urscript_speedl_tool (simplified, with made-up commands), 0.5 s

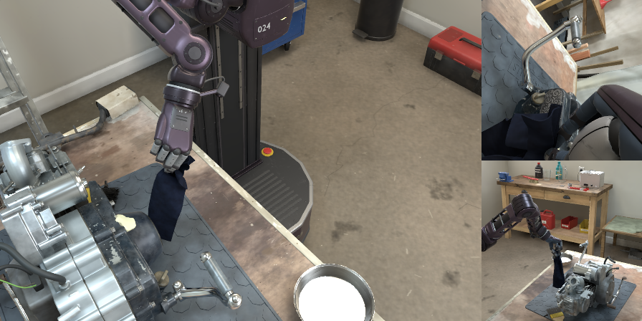R -141 617 558, -44 89 -8, 17 0 -99, 0, tips 13 32 103, 14 45 104, 5 37 54, -9 36 48, -19 35 44. Camera 851, -1 74 68, 100 1 0

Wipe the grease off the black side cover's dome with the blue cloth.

speedl(in_tool([-0.126, 0.033, 0.110, -0.01, 0.00, 0.01]), a=5)
rq_move(255)
set_thumb([0.000, 0.000, 0.000])
set_index([0.000, 0.000, 0.000])
set_middle([0.000, 0.000, 0.000])
set_ring([0.000, 0.000, 0.000])
set_little([0.000, 0.000, 0.000])
